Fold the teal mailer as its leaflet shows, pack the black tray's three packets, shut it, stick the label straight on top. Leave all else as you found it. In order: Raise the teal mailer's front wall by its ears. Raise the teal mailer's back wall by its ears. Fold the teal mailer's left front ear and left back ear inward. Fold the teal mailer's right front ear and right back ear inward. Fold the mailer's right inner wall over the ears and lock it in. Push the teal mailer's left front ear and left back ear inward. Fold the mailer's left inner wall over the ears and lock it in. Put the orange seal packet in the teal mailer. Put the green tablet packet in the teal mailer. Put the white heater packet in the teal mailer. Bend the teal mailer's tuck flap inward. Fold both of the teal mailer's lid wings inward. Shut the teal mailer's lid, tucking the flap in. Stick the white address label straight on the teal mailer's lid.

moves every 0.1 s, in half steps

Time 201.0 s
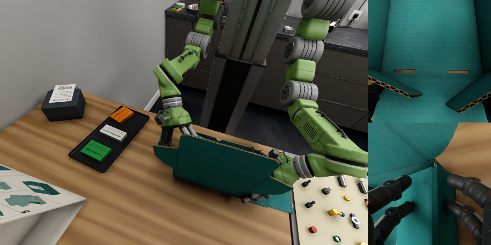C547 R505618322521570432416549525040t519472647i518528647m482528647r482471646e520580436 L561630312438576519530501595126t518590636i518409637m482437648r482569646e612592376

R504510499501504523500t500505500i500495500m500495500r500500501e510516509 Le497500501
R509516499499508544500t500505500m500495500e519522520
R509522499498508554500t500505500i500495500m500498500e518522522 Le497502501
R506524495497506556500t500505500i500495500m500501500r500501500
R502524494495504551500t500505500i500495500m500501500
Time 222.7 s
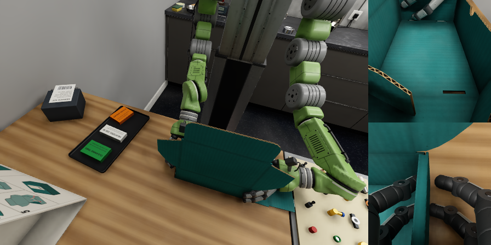C547 R503629320482564425403501525013t519485645i518514644m482504640r482485644e524589442 L560629315410535527529500596126t519583639i518410636m482413638r482582641e618593373

Rr500526488
R489562507489510503500t500507497m500481488
R489564507489512503500m500481489
Rm500482489
Rt501508497m500483490 Li500509505
R491564508491510501500
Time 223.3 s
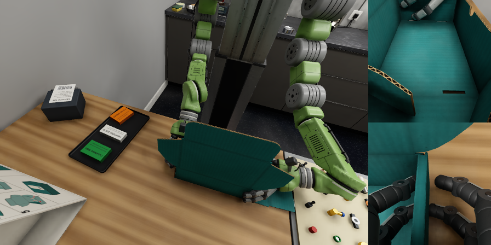C547 R503629320481563425403501525014t519484645i518514644m482504640r482485644e524589442 L560629316410535527529500596126t519583639i518411636m482413638r482582641e617593373

Rm500484491r500526489
hold
Rt500502499i500506501m500494496r500521492
Rt499495500i500512502m500504501r500514495
Rt499493500i500512502m500510503r500511496 Li500508504
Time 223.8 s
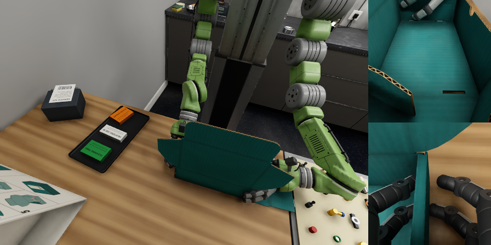C547 R503630320482563425403502525019t519483645i518518645m482505640r482485644e524589442 L560629316411535527529500596126t519583639i518411636m482413638r482582641e617593373

Rt499491500i500509501m500514504r500509497
Rt500492501i500505501m500517505r500507499
Rm500515504r500505500
Rt500497501r500503500 Lm500504502
Rm500506501r500503500 Li500507504
